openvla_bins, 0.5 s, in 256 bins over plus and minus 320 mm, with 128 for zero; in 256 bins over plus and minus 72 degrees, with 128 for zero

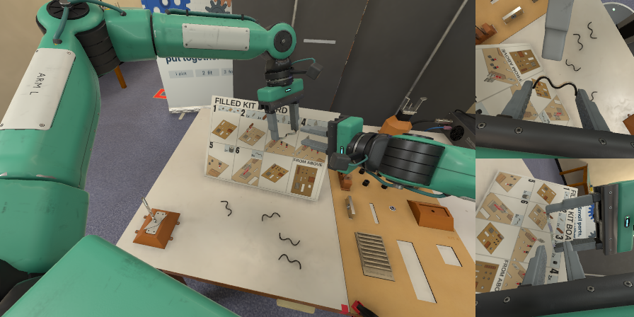R 171 -56 508, -55 -28 79, -19 -87 -45, 24. L 126 -74 549, 20 87 45, -82 41 -41, 62. Base. Camera 1386, 0 -72 -70

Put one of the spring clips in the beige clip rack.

128 129 130 128 129 128 57 128 128 128 128 128 128 133 128 128 128
